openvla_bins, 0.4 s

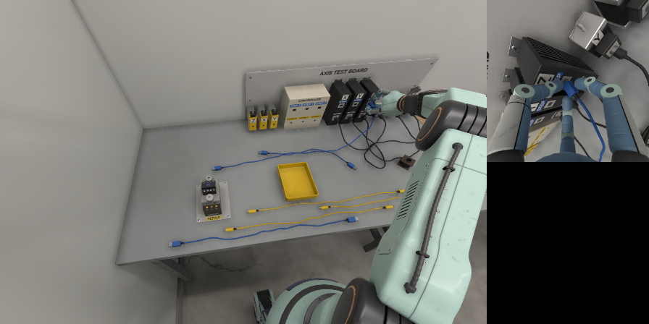R 561 -249 879, -12 -26 96, 9 96 27, 24, tips 0 -17 145, 19 10 146, -19 10 146. Base. Head -8 54. Camera 1542, 0 -59 -81

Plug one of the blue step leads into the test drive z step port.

129 129 128 132 127 129 43 128 127 129 128 128 128 128 128 128 128 128 128 128 128
